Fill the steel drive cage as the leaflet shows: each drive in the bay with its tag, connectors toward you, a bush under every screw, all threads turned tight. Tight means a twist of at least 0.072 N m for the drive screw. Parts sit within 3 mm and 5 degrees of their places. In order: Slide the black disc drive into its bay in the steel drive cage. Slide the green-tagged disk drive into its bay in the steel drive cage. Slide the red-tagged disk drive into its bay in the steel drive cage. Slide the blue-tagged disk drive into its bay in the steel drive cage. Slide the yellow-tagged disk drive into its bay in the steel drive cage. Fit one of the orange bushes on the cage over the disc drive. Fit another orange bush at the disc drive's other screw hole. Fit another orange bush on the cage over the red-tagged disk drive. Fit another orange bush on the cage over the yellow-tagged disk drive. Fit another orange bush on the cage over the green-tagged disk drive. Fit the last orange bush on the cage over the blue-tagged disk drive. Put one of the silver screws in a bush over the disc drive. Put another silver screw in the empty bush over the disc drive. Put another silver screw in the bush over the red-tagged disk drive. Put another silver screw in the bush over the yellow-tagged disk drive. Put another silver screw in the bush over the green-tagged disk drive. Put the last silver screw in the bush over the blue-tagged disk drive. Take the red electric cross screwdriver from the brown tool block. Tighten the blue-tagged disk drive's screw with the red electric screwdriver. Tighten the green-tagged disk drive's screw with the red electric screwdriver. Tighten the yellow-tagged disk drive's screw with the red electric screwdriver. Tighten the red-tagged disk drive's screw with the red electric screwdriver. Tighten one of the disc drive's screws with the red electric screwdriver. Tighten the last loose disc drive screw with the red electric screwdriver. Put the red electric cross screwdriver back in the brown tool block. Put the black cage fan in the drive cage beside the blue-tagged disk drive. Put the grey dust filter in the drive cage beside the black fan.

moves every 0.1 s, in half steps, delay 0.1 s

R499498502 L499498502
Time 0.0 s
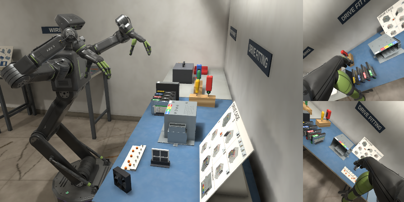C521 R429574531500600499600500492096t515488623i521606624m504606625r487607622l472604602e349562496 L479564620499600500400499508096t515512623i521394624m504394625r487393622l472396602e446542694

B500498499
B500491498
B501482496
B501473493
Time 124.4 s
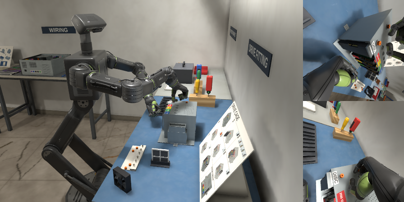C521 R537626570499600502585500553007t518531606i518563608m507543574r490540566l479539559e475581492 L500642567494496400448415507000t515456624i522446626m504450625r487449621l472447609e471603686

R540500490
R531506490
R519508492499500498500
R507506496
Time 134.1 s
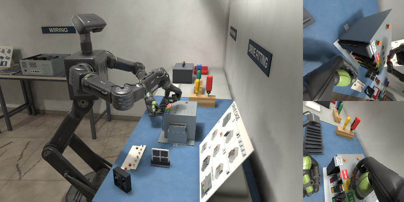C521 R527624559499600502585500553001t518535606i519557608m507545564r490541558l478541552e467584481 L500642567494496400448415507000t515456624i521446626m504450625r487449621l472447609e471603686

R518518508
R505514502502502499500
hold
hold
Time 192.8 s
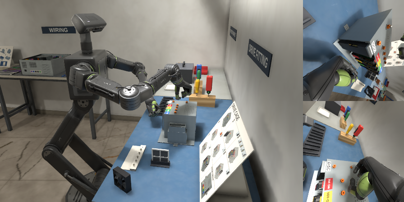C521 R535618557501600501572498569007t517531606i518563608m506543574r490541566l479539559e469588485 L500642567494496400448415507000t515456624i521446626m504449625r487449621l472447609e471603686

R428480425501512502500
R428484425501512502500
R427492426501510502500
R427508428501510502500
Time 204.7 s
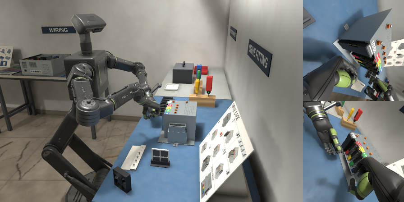C521 R493640531500600502587499549007t517531606i518563608m507544574r490540566l479539559e428589457 L500642567494496400448415507000t515456624i521446626m504450625r487449621l472447609e471603686

R463546409499504498500
R465546408
R465546410498502501500
R465544412498502501500
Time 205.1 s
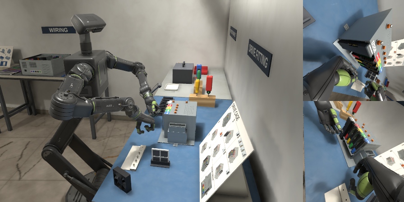C521 R486650511501600501588499547007t517531606i518563608m507544574r490540566l479539559e410578453 L500642566494496400448415507000t515456624i521446626m504449625r487449621l472447609e471603686

R465540417500504500500
R469534428
R477526444
R485518463498502501500
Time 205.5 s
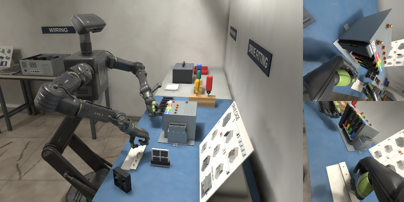C521 R480658496501600502589499546007t517531606i518563608m507544574r490540566l479539559e403572452 L500642566494496400448415507000t515456624i521446626m504449625r487449621l472447609e471603686

R491508482
hold
hold
hold
hold
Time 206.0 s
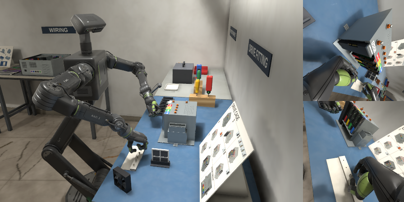C521 R479659493500600501589499545007t517531606i518563608m507544574r490540566l479539559e401570453 L500642566494496400448415507000t515456624i521446626m504449625r487449621l472447609e471603686

hold
R500498504
R501498506
hold
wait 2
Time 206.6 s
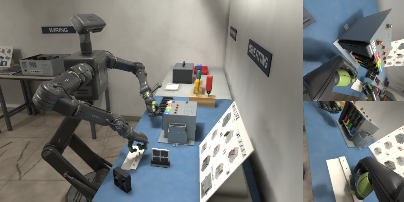C521 R479659493500600501589499545007t517531606i518563608m507544574r490540566l479539559e402571453 L500642566494496400448415507000t515456624i521446626m504449625r487449621l472447609e471603686

R501504506
R504512512499498498500
R503516510
R500516504
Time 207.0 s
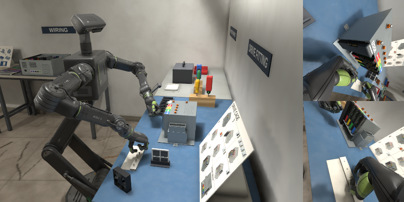C521 R480662495501600501589499546007t517531606i518563608m507544574r490540566l479539559e403573452 L500642566494496400448415507000t515456624i521446626m504449625r487449621l472447609e471603686

hold
hold
Lt500497498
R499498503t500505500i500495500
hold
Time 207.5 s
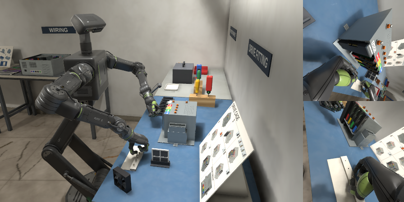C521 R480663495501600501589499546007t517531606i518563608m507544574r490540566l479539559e404574452 L500642566494496400448415507000t515456624i521446626m504449625r487449621l472447609e471603686

Ri500495500
Ri501495500
Rt500501500i501495500
Rt500496500i501495500
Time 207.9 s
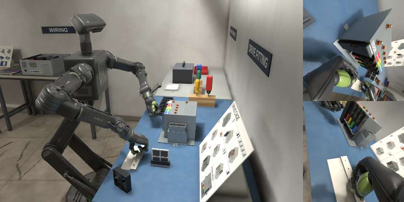C521 R480663495501600501589499546000t517536606i519557608m507544574r490540566l479539559e404574452 L500642566494496400448415507000t515456624i521446626m504450625r487449621l472447609e471603686

Rt500498500i500499500
Rt500501499i500498498m500500499r500501499l500500499
Rt500505498i500497497m500500497r500500497l501500497
Ri500497498
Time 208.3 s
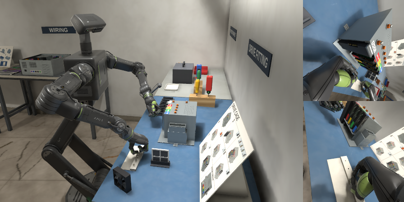C521 R480663495501600501589499546000t517534606i519554607m507544574r490540565l479539559e404574452 L500642566494496400448415507000t515456624i521446626m504450625r487449621l472447609e471603686

Rm500500497r500500497
Rm500500497r500500497l500500498
Rm500500497l500500498
Rm500500497r500500497l500500498
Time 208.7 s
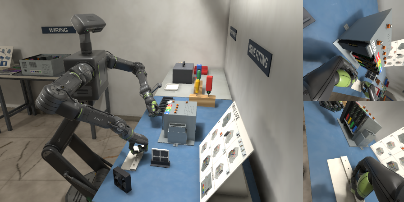C521 R480663495501600501589499546000t517535606i519554607m507544570r491540561l479539556e404574452 L500642566494496400448415507000t515456624i521446626m504450625r487449621l472447609e471603686

hold
Rm500500497r499501498l500501498
hold
R498492501
R498482501m500501499r500501499l500501499 Lt500497499
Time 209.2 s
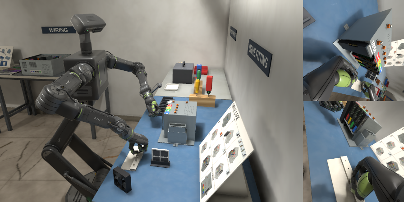C521 R480663495501600501589499546000t517535606i519554608m507544566r490541558l479540553e404574452 L500642566494496400448415507000t515456624i521446626m504450625r487449621l472447609e471603686

R500474504
R505470509
R513464520
R524456532
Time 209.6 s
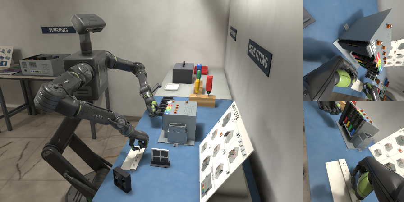C521 R481658496501600501589499546000t517535606i519554608m507545565r490541558l478541552e403572452 L500642566494496400448415507000t515456624i521446626m504450625r487449621l472447609e471603686

R534444547
R542434557
R546428561
R547426563
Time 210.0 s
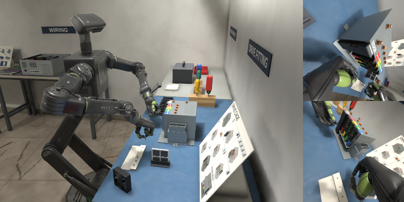C521 R490644508501600501589499546000t517535606i519554608m507545565r490541558l478541552e409578452 L500642567494496400448415507000t515456624i521446626m504450625r487449621l472447609e471603686

R547426563503500501500e566530508
R547426563
R549428567
R551436570
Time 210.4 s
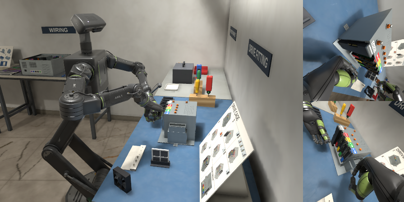C521 R500630519500600502589499546000t517535606i519554608m507545565r490541558l478541552e421582454 L500642566494496400448415507000t515456624i521446626m504450625r487449621l472447609e471603686

R554446576 Lt500496499
R557460578
R560474583499498498500
R561488585e596510565
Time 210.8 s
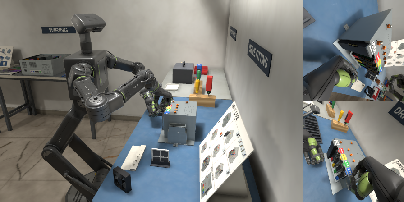C521 R512620535500600502589499546000t517535606i519554608m507545565r490541558l478541552e443588463 L500642567494496400448415507000t515456624i521446626m504450625r487449621l472447609e471603686

R561494585
R562496583
R557498576500500500500
R546502566
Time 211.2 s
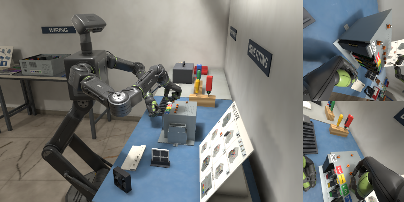C521 R527619553500600502588499547000t517535606i519554608m507545565r490541558l478541552e462590478 L500642567494496400448415507000t515456624i521446626m504450625r487449621l472447609e471603686

R532506547
R518516525
R505518509
hold
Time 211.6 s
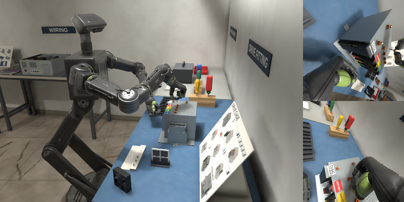C521 R533622562500600501588500547000t517535606i519554608m507545565r490541558l478541552e471592488 L500642567494496400448415507000t515456624i521446626m504450625r487449621l472447609e471603686

R498500501
Lt500497499
hold
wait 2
R498498496
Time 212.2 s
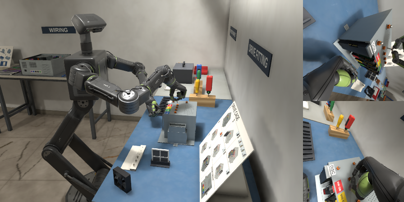C521 R533622562500600502588499547000t517535606i519554608m507545565r490541558l478541552e471592488 L500642567494496400448415507000t515456624i521446626m504450625r487449621l472447609e471603686

hold
hold
hold
R497500499
R497504499
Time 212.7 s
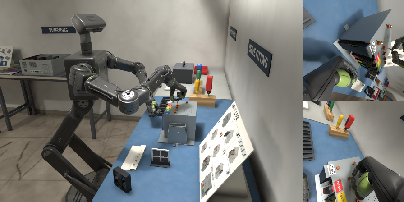C521 R533622562500600502588499547000t517535606i519554608m507545565r490541558l478541552e470592488 L500642567494496400448415507000t515456624i521446626m504450625r487449621l472447609e471603686

hold
hold
hold
R497502499
R497504499
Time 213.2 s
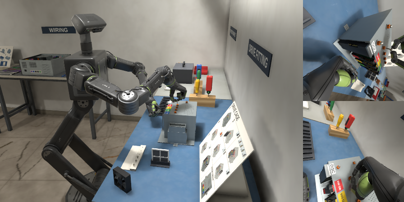C521 R533623562500600502588499547000t517535606i519554608m507545565r490541558l478541552e470593488 L500642567494496400448415507000t515456624i521446626m504450625r487449621l472447609e471603686

R498504501
R498500501
hold
hold
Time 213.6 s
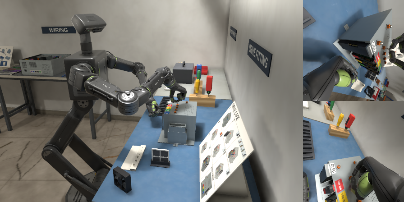C521 R533624562500600502588499547000t517535606i519554608m507545565r490541558l478541552e470593488 L500642567494496400448415507000t515456624i521446626m504450625r487449621l472447609e471603686

R497506499
R497512499i500497499r500501500
R497508499t500501500i500499500
Rt500499500i500501500r500499500
